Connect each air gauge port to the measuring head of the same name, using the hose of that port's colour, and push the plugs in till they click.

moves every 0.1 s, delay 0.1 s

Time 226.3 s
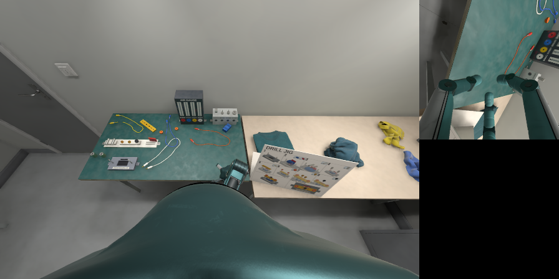C556 R520700328487578561515441579034t500475652i522513652m478513652e499649249

R487511489500513512500
R485511489500513513500
R484511489500512513500
R485510490500511511500
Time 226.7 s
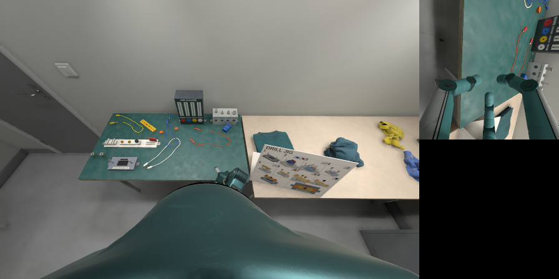C556 R514705323485575564544447572034t500475652i522513652m478513652e496649243

R491506494500506506500
R497502497500502502500
R500500500
hold
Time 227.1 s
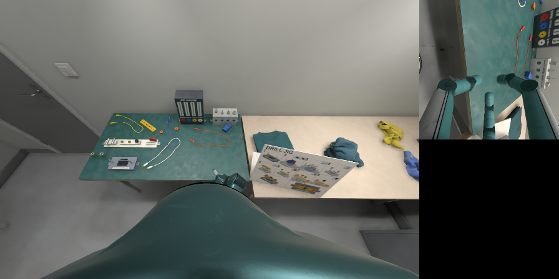C556 R511708320484574566554451568034t500475652i522513652m478513652e494649239

hold
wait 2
R501500500
hold
hold
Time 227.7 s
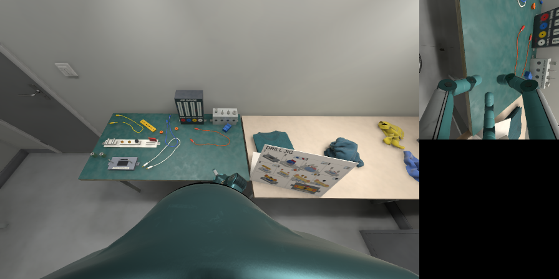C556 R511707320484574566553450568034t500475652i522513652m478513652e494649240

hold
B503500502
B512500506
B524500512
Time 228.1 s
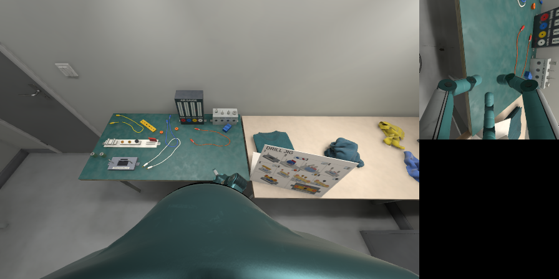C556 R511707321484573566553450568034t500475652i522513652m478513652e494649240

B536501519
B546501525
R499502505 B554501528
B560502530
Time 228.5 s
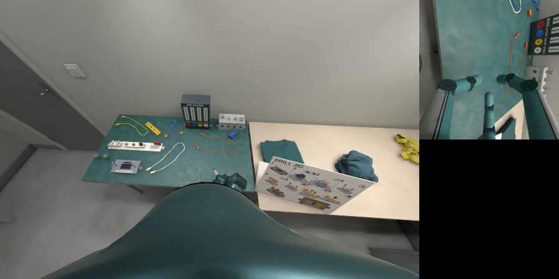C556 R511707321484573566553450568034t500475652i522513652m478513652e494649237

B564502534
R499500499 B566502534
B566502533
B563502532
